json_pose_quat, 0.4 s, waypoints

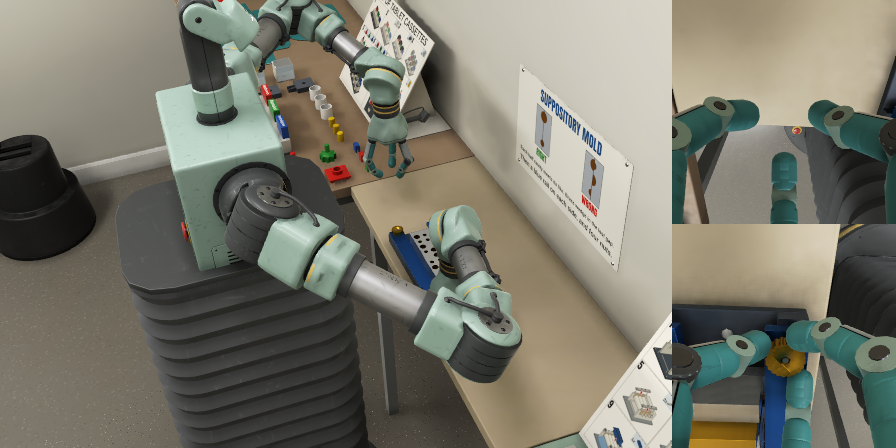R 374 -175 48, 0 0 -100, -89 46 0, 23, tips 0 -18 146, 18 0 145, -10 19 145. L 407 292 114, 0 0 -100, 55 -83 0, 37, tips 0 26 147, 23 -13 146, -23 -13 147. Base. Camera -50 -1193 1164, 16 78 -61, 96 -28 -10
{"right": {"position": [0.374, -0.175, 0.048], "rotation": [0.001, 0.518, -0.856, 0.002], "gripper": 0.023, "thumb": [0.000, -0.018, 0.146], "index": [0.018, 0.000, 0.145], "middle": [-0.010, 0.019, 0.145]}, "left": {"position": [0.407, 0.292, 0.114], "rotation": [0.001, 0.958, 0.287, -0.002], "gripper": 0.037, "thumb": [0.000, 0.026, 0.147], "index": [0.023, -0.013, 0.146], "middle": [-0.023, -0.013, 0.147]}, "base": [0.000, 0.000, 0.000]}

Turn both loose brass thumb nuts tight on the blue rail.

{"right": {"position": [0.381, -0.201, 0.080], "rotation": [-0.001, 0.520, -0.854, 0.001], "gripper": 0.038, "thumb": [0.000, -0.027, 0.146], "index": [0.024, 0.013, 0.146], "middle": [-0.022, 0.015, 0.146]}, "left": {"position": [0.407, 0.293, 0.114], "rotation": [0.001, 0.958, 0.288, -0.001]}}
